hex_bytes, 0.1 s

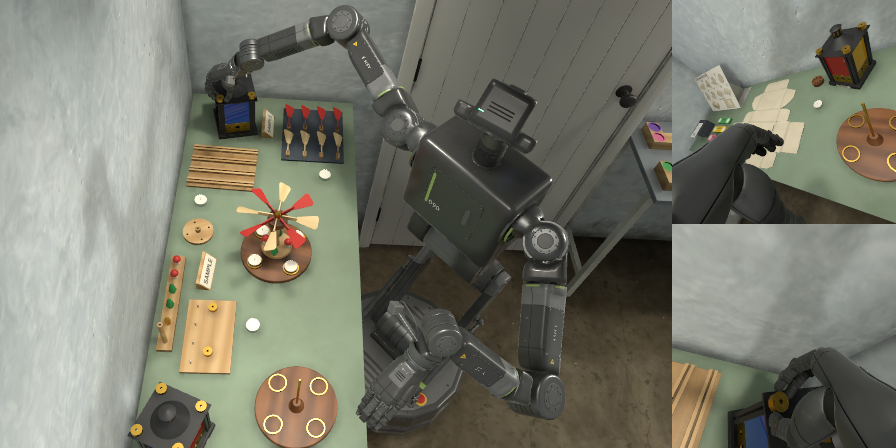R -230 1343 1411, 0 100 0, -93 0 36, 24, tips 14 28 123, 24 67 125, 6 66 125, -9 40 57, -22 40 51. L 222 1235 433, 0 100 0, 74 0 67, 96, tips 15 12 123, 21 -106 124, 4 -106 125, -13 -107 122, -28 -104 102. Base. Camera 1521, 8 81 57, 99 -10 0

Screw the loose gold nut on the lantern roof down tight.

7FF8027F88118076A9B8D80C7F680380080080080080080080B7F2813800800800800800800800800800000800800800800800800800800800800800800800800800800800800
